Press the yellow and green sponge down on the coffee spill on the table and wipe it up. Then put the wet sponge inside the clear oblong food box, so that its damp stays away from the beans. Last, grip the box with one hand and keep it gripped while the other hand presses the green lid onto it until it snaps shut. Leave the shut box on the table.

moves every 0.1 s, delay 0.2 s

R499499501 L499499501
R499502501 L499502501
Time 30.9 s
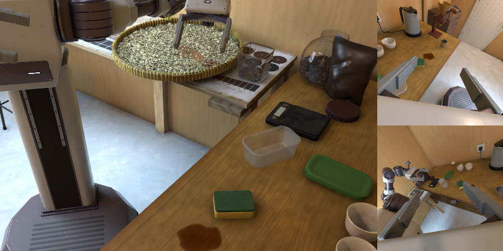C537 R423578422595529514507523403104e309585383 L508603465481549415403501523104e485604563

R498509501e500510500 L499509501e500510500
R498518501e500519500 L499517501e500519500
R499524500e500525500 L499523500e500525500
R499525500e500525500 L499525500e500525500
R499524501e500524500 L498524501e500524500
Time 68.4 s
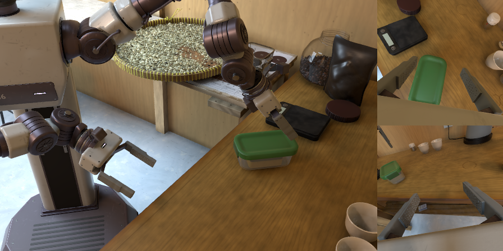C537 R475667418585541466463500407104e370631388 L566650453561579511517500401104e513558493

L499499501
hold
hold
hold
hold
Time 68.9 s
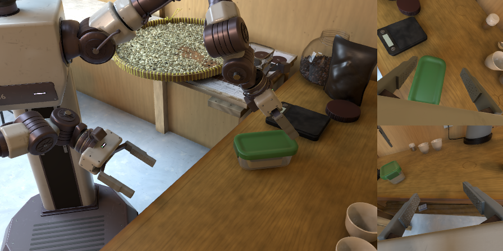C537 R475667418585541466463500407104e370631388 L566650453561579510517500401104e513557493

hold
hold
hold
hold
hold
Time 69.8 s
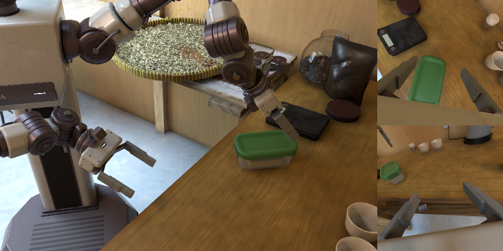C537 R475667418585541466463500407104e370631388 L566650453561579510517500401104e513558493

done
